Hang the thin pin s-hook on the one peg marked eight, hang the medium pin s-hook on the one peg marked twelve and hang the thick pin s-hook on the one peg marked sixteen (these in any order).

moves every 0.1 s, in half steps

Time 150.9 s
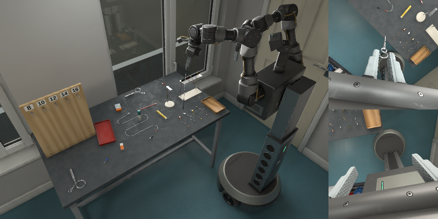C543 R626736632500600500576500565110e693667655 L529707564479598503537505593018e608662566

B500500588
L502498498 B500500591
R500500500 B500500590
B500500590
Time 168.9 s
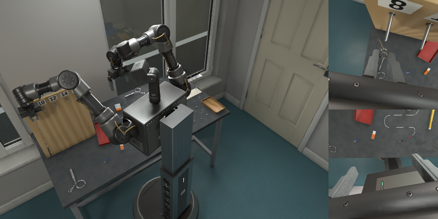C543 R426735561500600500568500574110e488667592 L302761517485597521582500558018e375687512

hold
hold
hold
hold
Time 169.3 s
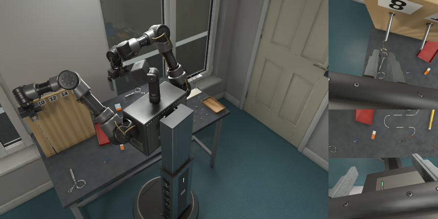C543 R426735561500600500568500574110e488667592 L302761517485597521582500558018e375687512

hold
hold
hold
hold
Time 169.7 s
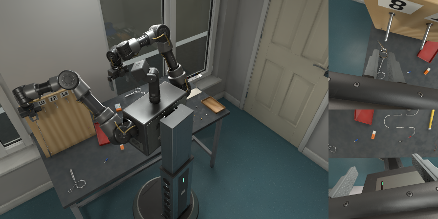C543 R426735561500600500568500574110e488667592 L302761517485597521582500558018e375687512

hold
hold
hold
hold
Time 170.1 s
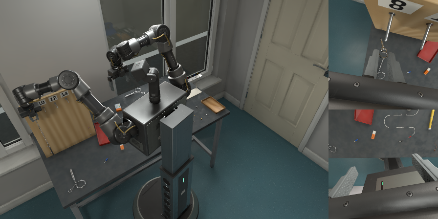C543 R426735561500600500568500574110e488667592 L302761517485597521582500558018e375687512

hold
hold
hold
hold
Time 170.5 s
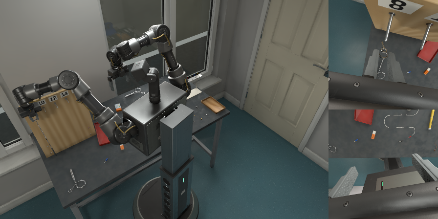C543 R426735561500600500568500574110e488667592 L302761517485597521582500558018e375687512

hold
hold
hold
hold
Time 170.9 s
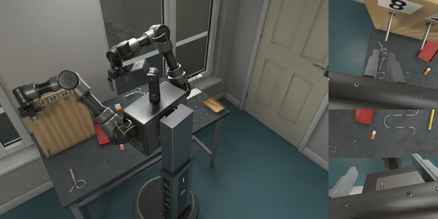C543 R426735561500600500568500574110e488667592 L302761517485597521582500558018e375687512

hold
hold
hold
hold
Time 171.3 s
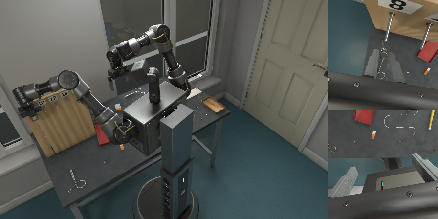C543 R426735561500600500568500574110e488667592 L302761517485597521582500558018e375687512

hold
hold
hold
hold
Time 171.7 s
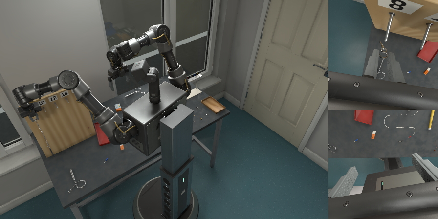C543 R426735561500600500568500574110e488667592 L302761517485597521582500558018e375687512

hold
hold
hold
hold
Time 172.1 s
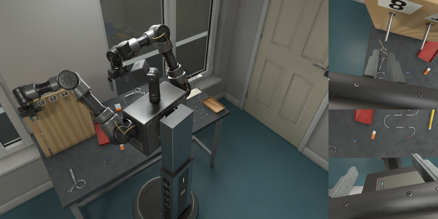C543 R426735561500600500568500574110e488667592 L302761517485597521582500558018e375687512

hold
hold
hold
hold
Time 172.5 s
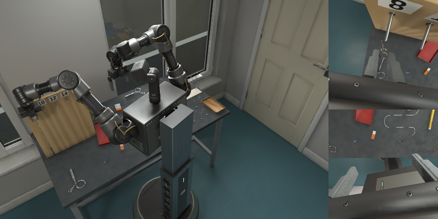C543 R426735561500600500568500574110e488667592 L302761517485597521582500558018e375687512

hold
hold
hold
hold
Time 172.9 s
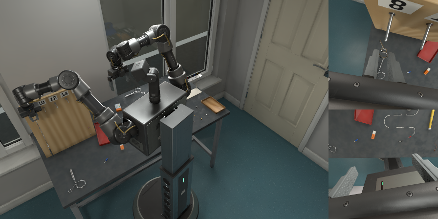C543 R426735561500600500568500574110e488667592 L302761517485597521582500558018e375687512

hold
hold
hold
hold
